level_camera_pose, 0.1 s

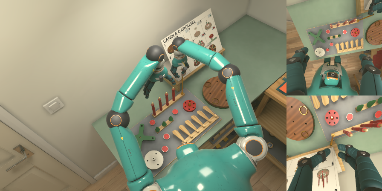R 75 1043 856, 2 100 -1, -93 1 -38, 18, tips 0 -18 145, 12 17 146, -12 17 146. L -42 871 632, 0 100 0, 92 0 38, 126, tips 0 75 145, 12 -74 147, -12 -74 147. Base. Camera 1286, -12 82 56, 99 14 0
R519761464502600499407501462018t500500500i500500500m500500500 L490718408500600500592500538126t500500500i500500500m500500500 B500500500

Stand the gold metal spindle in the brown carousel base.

R519762464502600499408501462018 L489718408
